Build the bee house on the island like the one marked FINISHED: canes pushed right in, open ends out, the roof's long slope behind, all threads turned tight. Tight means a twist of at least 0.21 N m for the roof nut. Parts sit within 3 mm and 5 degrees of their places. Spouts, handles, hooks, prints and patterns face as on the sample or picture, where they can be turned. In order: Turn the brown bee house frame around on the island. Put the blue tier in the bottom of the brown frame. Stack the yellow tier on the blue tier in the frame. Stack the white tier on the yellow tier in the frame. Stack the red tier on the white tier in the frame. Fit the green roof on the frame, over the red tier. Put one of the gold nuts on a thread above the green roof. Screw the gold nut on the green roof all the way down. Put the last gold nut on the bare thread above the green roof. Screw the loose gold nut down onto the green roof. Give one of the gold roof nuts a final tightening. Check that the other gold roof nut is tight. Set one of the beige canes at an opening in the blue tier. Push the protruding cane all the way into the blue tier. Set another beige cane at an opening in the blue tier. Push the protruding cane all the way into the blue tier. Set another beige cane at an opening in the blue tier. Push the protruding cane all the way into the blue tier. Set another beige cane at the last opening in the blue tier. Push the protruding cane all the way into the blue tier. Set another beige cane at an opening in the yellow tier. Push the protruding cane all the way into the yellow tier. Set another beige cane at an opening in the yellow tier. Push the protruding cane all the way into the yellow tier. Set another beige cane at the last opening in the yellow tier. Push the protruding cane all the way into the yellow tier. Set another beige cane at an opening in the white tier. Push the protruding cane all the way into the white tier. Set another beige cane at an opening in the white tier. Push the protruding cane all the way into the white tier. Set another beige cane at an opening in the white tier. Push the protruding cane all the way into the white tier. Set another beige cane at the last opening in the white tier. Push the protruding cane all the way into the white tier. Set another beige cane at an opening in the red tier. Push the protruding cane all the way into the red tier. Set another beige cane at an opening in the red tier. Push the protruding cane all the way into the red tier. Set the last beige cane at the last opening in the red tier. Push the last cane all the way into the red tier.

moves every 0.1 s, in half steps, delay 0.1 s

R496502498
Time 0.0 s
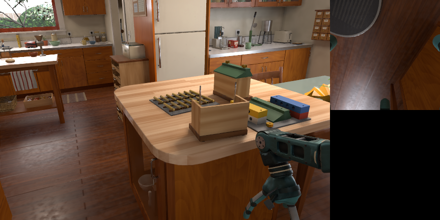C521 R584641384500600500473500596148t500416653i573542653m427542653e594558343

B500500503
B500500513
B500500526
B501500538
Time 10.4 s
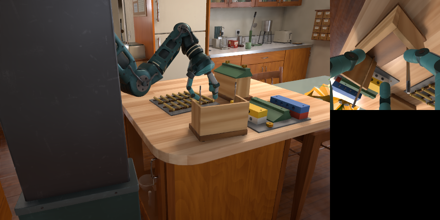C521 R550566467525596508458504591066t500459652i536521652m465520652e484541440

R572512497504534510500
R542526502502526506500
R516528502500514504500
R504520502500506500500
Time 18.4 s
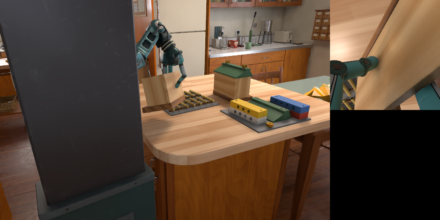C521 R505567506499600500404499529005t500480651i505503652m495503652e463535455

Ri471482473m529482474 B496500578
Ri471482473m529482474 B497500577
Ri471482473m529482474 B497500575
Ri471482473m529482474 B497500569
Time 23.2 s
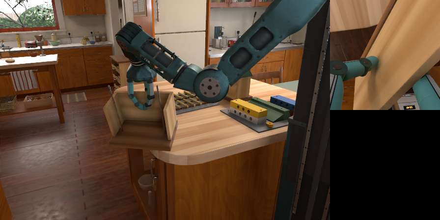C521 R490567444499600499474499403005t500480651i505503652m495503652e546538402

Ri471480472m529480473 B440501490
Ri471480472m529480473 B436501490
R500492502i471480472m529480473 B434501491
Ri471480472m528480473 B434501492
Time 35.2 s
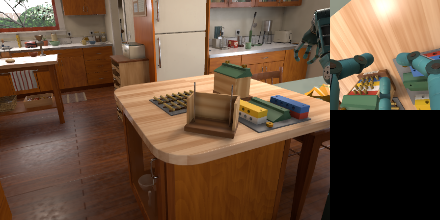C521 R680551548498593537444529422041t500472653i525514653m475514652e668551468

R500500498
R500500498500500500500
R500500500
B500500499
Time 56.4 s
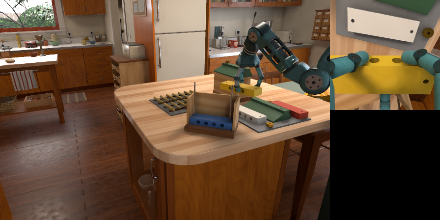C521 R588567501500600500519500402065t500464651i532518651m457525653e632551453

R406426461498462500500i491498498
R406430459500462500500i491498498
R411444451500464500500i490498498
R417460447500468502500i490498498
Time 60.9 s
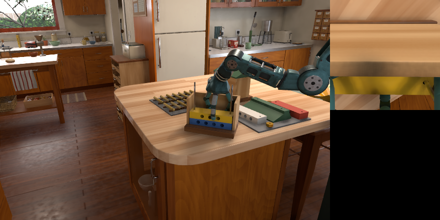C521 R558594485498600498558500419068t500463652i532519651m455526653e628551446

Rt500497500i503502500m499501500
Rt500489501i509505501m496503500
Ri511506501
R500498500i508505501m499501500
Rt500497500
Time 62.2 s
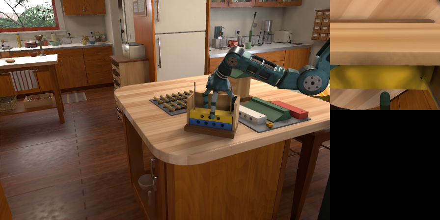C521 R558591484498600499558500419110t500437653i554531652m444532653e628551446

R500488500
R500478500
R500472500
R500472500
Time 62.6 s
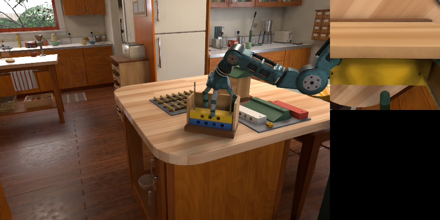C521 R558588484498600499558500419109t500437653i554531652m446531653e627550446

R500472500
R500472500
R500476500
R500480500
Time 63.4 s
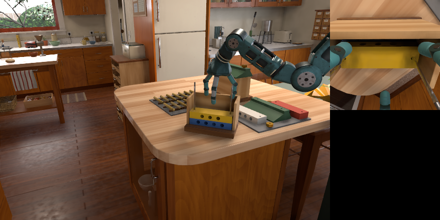C521 R558572485497600499556501417109t500437653i554531652m446531653e622547449

R558474547498526500500
R583490565496534502500
R599504573496538502500
R603514573496540502500
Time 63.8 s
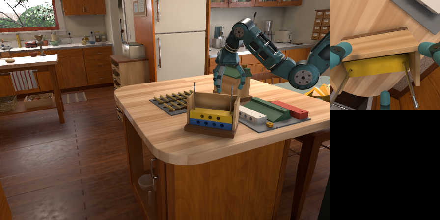C521 R573567497496600497537499407109t500437653i554531652m446531653e628549454

R597532563498540498500
R585550549500536496500
R576574533502532494500
R568594521504530492500
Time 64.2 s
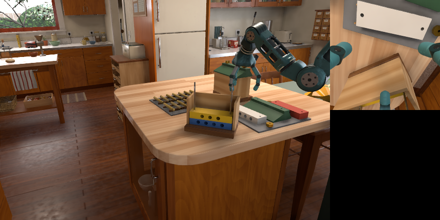C521 R593576509495600497509497400109t500437653i554531652m446531653e639553454

R552596513504522492500
R534584508504514494500
R518558504
R506532500
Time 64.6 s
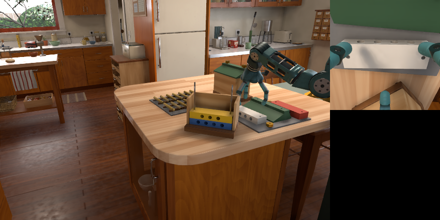C521 R603595512500600499494499400109t500437653i554531652m446531653e646556449

R500514500
hold
hold
hold
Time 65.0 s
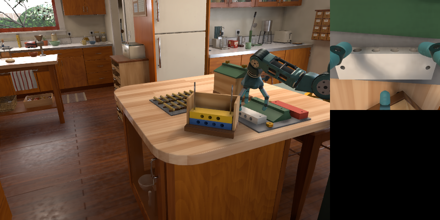C521 R603598512500600500494500400109t500437653i554531652m446531653e646556448

hold
R500512500500502500500t500504500i496498500m503498500
R498524500m504498500
R498530498t500504500i496497500
R500530498t500503500i496497500m504498500
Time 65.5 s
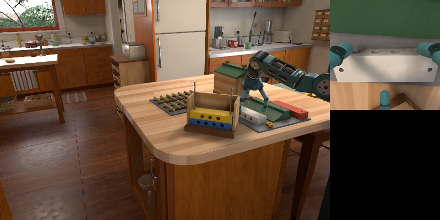C521 R603601512500600500493500400103t500441653i551530652m449530653e647556448

R500524500i496497500m504498500
R500512500t500502500i496497500m504498500
R500504500t500502500i496497500m504498500
R500502500t500503500i496497500m504498500
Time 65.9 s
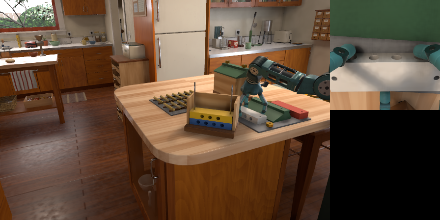C521 R603605512500600500493500400094t500443653i547527652m452527653e647557447

Rt500503500i496497500m504498500
Rt500504500i496497500m504498500
Rt500504500i496497500m504498500
Rt500505500i496498500m504498500
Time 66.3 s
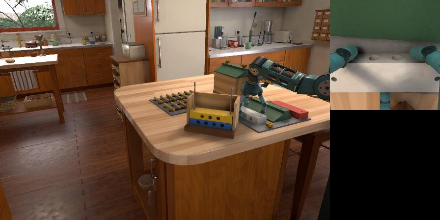C521 R603606512500600500493500400085t500447653i542524652m457525653e647557447

Rt500505500i496498500m504497500
Rt500505500i496498500m504497500
Rt500505500i499500500m500500499
Rt500505500
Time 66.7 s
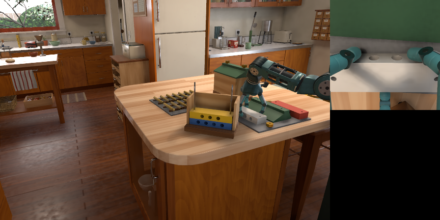C521 R603606512500600500493500400077t500453653i539523653m459524653e647557447

Rt500505500i501500500
Rt500505500
Rt500506500
Rt500503499i496497499m505497500
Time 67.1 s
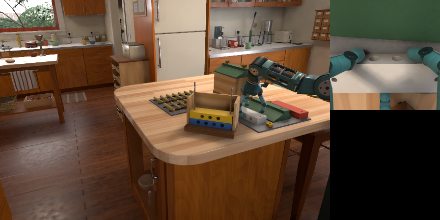C521 R603606512500600500493500400075t500458653i540523653m457525652e647557447

Rt500506498i490494498m511494499
R500496500t500509497i485491496m517491497
R500492500m517491497
R500486500t500510498i488494498m519489496
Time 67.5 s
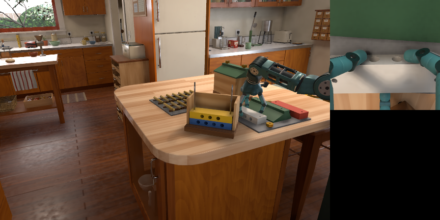C521 R603605512500600500493500400067t500461651i533519651m458524652e647557447

R500482500i491495498m517490497
R500480500i491496499
R500478500i491496498
R500474500i491497498
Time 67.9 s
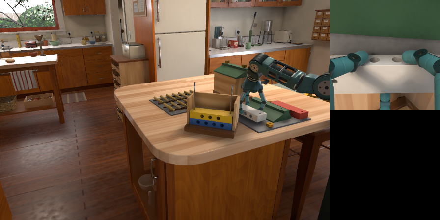C521 R603601512500600500493500400066t500463651i532519652m457525652e647556448

R498468498500498500500i491497498
R488446496500494500500i491498498
R474422492498488500500i490498498
R458406486498478498500i490499498m518489497
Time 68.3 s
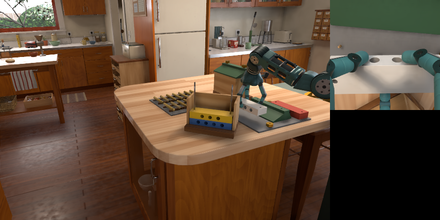C521 R601589511500600500498500400065t500464651i532519652m457525652e644555450

R444402477496470498500t499506499i490499498m518489496
R432408471496468498500i490500498m518489496
R424414469498466498500t499506499i490500498m518489496
R416420465498466500500i490501498m518488496
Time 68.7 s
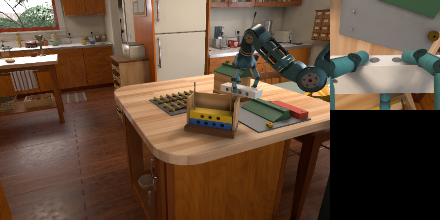C521 R586569505502600499522498402065t500464652i532518652m457525652e631550456

R414426463498468502500t499506498i491501498m518488496
R412432459498468502500t499506498i491501498m518488496
R410438453500468502500t499506498i490502498m518488496
R415452449500470502500t499506499i490502498m518488496
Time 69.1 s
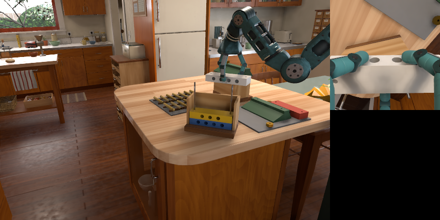C521 R567554496502600498545498411065t500464651i532518651m457525652e617541457

R425470447502474502500t499505499i490502498m517488496
R444490455502482502500t499505499i490503498m517488496
R462504466502488502500i490503498m517488496
R480510482500494502500i490503498m517488496
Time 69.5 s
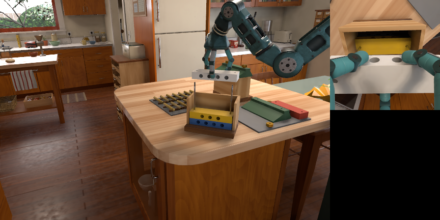C521 R554551487501600500558499419066t500463652i532519651m457525652e610537453

R494510494t499506499i490503499m517488496
R500506500t499506499i490503499m517488496
Rt499506499i490503499m517487496
Rt499506498i490503498m517487496
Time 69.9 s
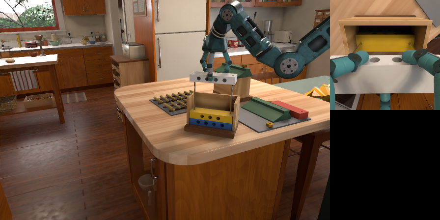C521 R553553486501600500559499419066t500464652i532519652m457525652e610538452

Rt499506498i490503498m517487496
R502502500t499506498i490503498m517487496
R504508502500500502500t499506499i490503499m517487496
R504516502498500502500t499506499i490503499m517487496
R502520502t499506499i490503499m517487496
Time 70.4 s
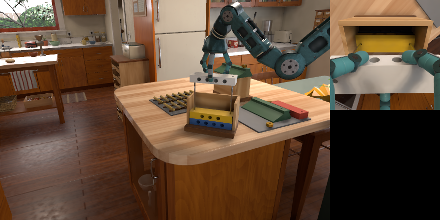C521 R554555486500600499559499419066t500464652i532519652m457525652e611539452

R500518500t499506498i490503498m517487496
R500510498t499506498i490503498m517487496
Rt499506498i490503498m517487496
Rt499506499i490503499m517487496
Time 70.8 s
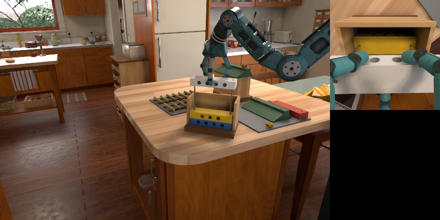C521 R554558486500600499559499419065t500464652i532519652m457525652e612540452

Rt499506499i490503499m517487496
R500502500t499506499i490503499m517487496
R500514500t499506498i490503498m517487496
R500528500t499506498i490503498m517487496
R500550500t499506498i490503498m517486496
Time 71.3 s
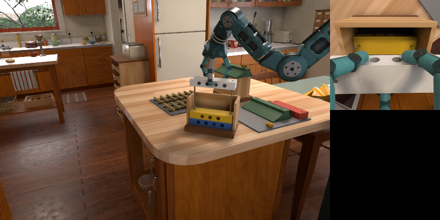C521 R554560486500600499559499419065t500464652i532519652m457525652e614541451

R500570500t499505499i491503498m517486496
R502586500t499504499i491504499m517486496
R502584498i492504499m517486496
R502570498t499505499i492504499m517486496
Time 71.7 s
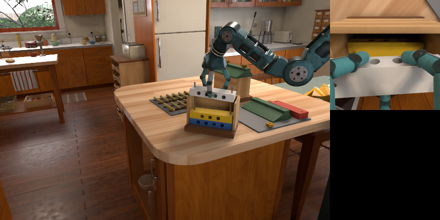C521 R553575486500600499559499419064t500464651i531518651m457525652e620546449

R502556498t499505499i492504499m517486496
R502542498i492504499m517486496
R502528500t499505499i492504499m517486496
Ri492504499m517486496
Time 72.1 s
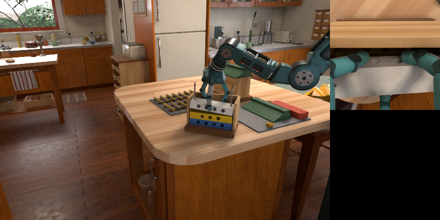C521 R554586486500600499558499419064t500465652i531518651m457525652e622547448

R500504500t499505499i492504499m517486496
Rt499505499i492504499m517486496
Rt499505499i492504499m517486496
Rt499503499i495501500m513490498
Rt500501500i498501500m504496500
R500498500t500499500i501500500m499500500
Rt500498500i501501500
Rt500498500i502501500m499501500
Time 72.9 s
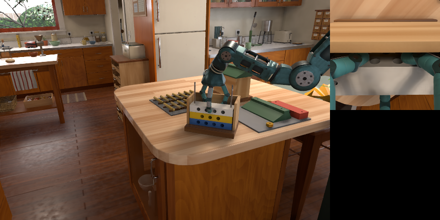C521 R554587486500600499559499419068t500463652i532518651m455526653e622547448

Rt500497500i503501500m499501500
Rt500492500i507504500m496502500
Rt500488500i510506501m495503500
Rt500491500i508505501m497502500
hold
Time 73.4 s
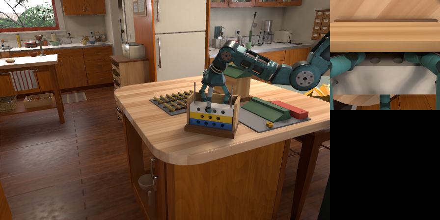C521 R554587486500600499559499419083t500454652i539523652m451528653e622547448

R502496500t500493500i506504500m496503500
R502492500t500488500i510506500m491505500
R500488500t500487500i511507500m490506500
R500486500m494504500
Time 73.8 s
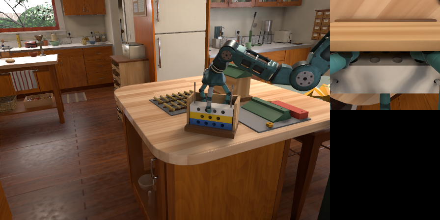C521 R554585486500600499559499419100t500444652i548528652m445532653e622547448

R500490498m499501500
R500494500m502499500
R500494500m503498500
R500492500m504498500
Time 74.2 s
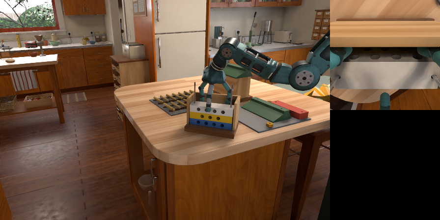C521 R554584486500600499559499419111t500438652i554531652m442533653e622547448

R500488500
R500484500
R500480500
R502476500
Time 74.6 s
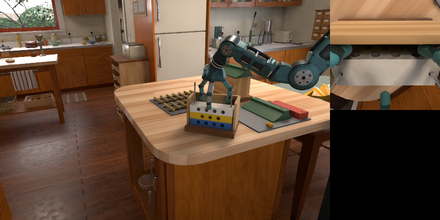C521 R554581486500600499559499419109t500438652i554531652m445532653e621546449

R510460502500504500500
R524444508500508502500
R550448519500512502500
R574462531500516502500
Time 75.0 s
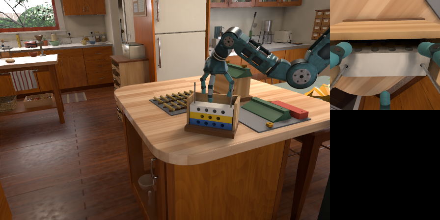C521 R557571487498600499555500417109t500438652i554531652m445531653e621546450

R596480547498522502500
R607494557496526500500
R613506559496526498500
R613514555498524498500
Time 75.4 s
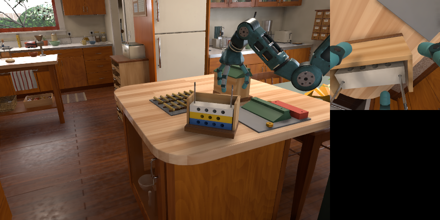C521 R578568498497600498540499409109t500438652i554531652m446531653e632551454

R616522547500524498500
R618526541500524498500
R618530541500524498500
R616534541500524496500
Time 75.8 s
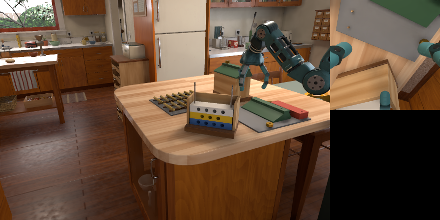C521 R604572508497600497523498403109t500438652i554531652m446531653e646555452

R614538539502524496500
R612540539502524496500
R614542539502524496500
R614544537502524496500
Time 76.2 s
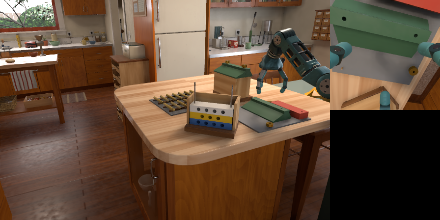C521 R629581517498600498505498400109t500438652i554531652m446531653e655557449

R608546535502522498500
R598548533502520498500
R572550525502514498500
R542550514502508496500
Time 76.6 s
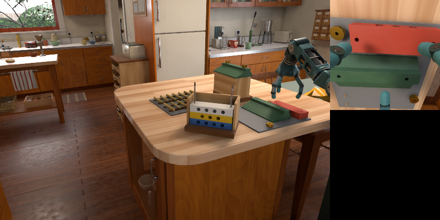C521 R651591524499600499489499401109t500438652i554531652m446531653e660558447

R518538506502504498500
R504522502
R500510500
hold
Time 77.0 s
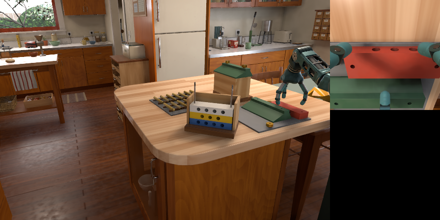C521 R655598526499600500486500401109t500438652i554531652m446531653e661558445

hold
R500502500i499500500
R498512498500500498500t500504500i496497500m504498500
R498524498
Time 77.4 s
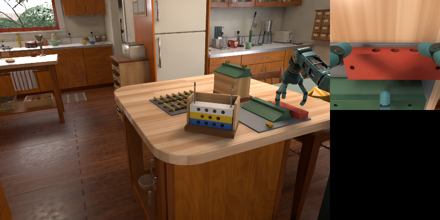C521 R655599526500600500486500401108t500438652i554531652m446531653e661558445

R500530500t500504500i495497500
R500530500t500503500i495497500m504498500
R500522500m504498500
R500514500t500502500i496497500m504498500
